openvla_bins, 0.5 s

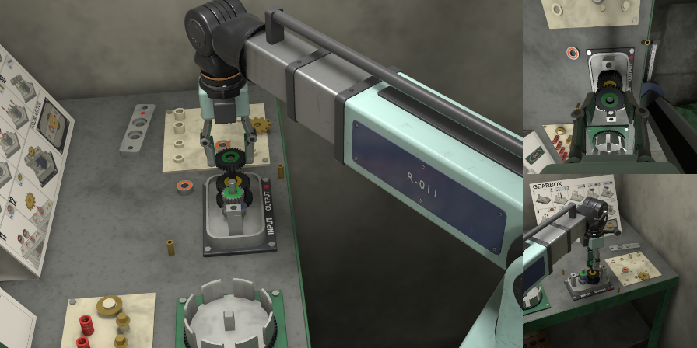R -49 -31 1346, 6 78 62, 100 -8 1, 46. Base. Camera 934, -5 -78 -62

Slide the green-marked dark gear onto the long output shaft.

130 149 144 128 128 128 97 128 128 128
